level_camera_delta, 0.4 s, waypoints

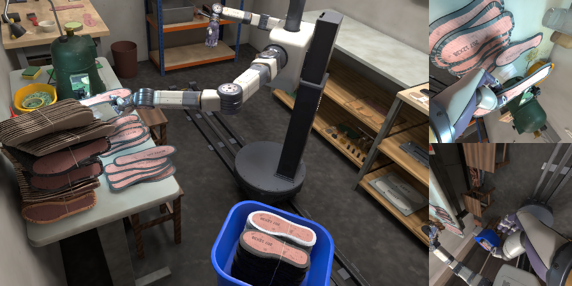R 16 793 1842, -4 -2 -100, -14 99 -2, 46, tips 15 16 125, 21 77 126, 4 77 126, -13 78 122, -27 80 109. L -390 797 1181, -76 -8 65, 14 -99 3, 0, tips 15 -36 124, 22 -51 126, 4 -51 124, -12 -48 122, -28 -49 110. Base. Camera 1706, 4 65 76, 100 -6 0

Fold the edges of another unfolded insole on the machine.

R502500499500499500499t500500500i500500500m500500500r500500499l500500500 L569492516500500499500t501489496i499508497m500500500r500502499l500499500 B500500500
